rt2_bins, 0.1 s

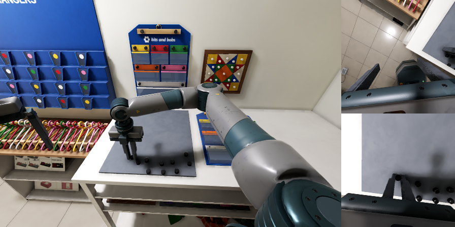R 583 -149 822, 0 0 -100, -60 -80 0, 18. L 608 157 1018, 0 0 -100, 0 -100 0, 128. Base. Head -35 33. Camera 129 -51 1343, 68 -48 -55, -57 -82 0

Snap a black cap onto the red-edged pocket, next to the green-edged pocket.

0 128 128 134 128 128 128 254 128 128 128 128 128 128 0 128 128 128 128 128
